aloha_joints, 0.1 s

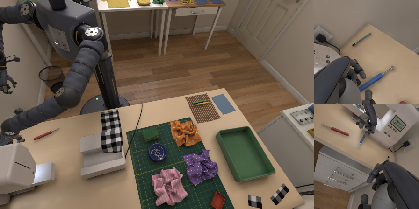R joints 46 73 -70 129 49 -47 29, 420 -221 880, 0 0 -100, 82 57 0, 15, tips 17 26 106, 18 68 108, 7 44 75, -10 40 66, -21 39 59. L joints 79 23 -109 70 92 -28 -5, 627 47 814, -1 0 -100, -62 78 1, 15, tips 17 -26 106, 17 -68 108, 6 -44 74, -10 -40 66, -22 -39 59. Torso joints 706. Base. Camera 562 821 1677, -54 -23 -81, -49 87 8
[1.384, 0.398, -1.906, 1.215, 1.607, -0.491, -0.089, 0.16, 0.017, -0.026, 0.106, 0.017, -0.068, 0.108, 0.006, -0.044, 0.074, -0.010, -0.040, 0.066, -0.022, -0.039, 0.059, 0.803, 1.276, -1.215, 2.258, 0.861, -0.817, 0.506, 0.16, 0.017, 0.026, 0.106, 0.018, 0.068, 0.108, 0.007, 0.044, 0.075, -0.010, 0.040, 0.066, -0.021, 0.039, 0.059, 0.706, 0.000, 0.000, 0.000]

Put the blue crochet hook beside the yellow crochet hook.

[1.308, 0.306, -1.857, 1.041, 1.658, -0.492, -0.202, 0.16, 0.017, -0.025, 0.106, 0.017, -0.068, 0.108, 0.007, -0.044, 0.075, -0.010, -0.041, 0.066, -0.021, -0.039, 0.059, 0.802, 1.275, -1.215, 2.259, 0.860, -0.818, 0.507, 0.16, 0.017, 0.026, 0.106, 0.018, 0.068, 0.108, 0.007, 0.044, 0.075, -0.010, 0.040, 0.066, -0.021, 0.040, 0.059, 0.706, 0.000, 0.000, 0.000]
